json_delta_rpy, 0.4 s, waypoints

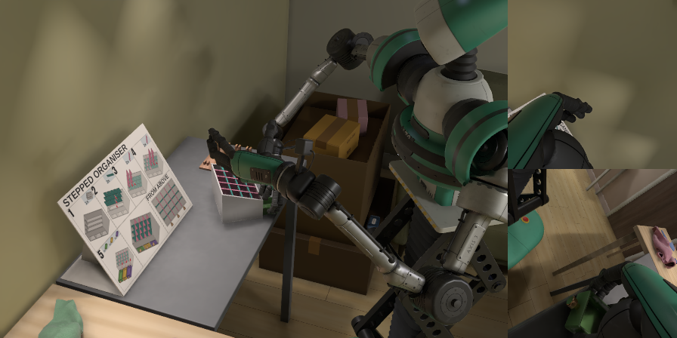R 322 -363 806, 23 1 -97, 0 100 1, 45, tips 15 15 124, 23 75 125, 6 75 125, -10 43 56, -22 42 51. L 500 75 1333, -4 -98 17, -99 7 13, 96, tips 15 12 123, 21 -106 124, 4 -106 125, -13 -107 122, -28 -104 102. Base. Camera 710 1082 1920, -19 -81 -55, -98 22 1

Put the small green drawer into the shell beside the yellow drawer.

{"right": {"position": {"x": -1.3, "y": -0.2, "z": -0.3}, "rotation": {"roll": 0.0, "pitch": 0.0, "yaw": -0.2}, "grip": 0.32, "thumb": {"thumb_x": 3.7, "thumb_y": 24.0, "thumb_z": -5.0}, "index": {"index_x": -1.4, "index_y": -13.0, "index_z": -2.8}, "middle": {"middle_x": -1.0, "middle_y": -12.3, "middle_z": -3.5}, "ring": {"ring_x": -0.3, "ring_y": -0.5, "ring_z": -0.2}, "little": {"little_x": 0.7, "little_y": -0.8, "little_z": 0.4}}, "left": {"position": {"x": 0.0, "y": -0.1, "z": 0.0}}, "base": {"forward": -0.2, "left": -0.1, "turn_left": 0.0}}
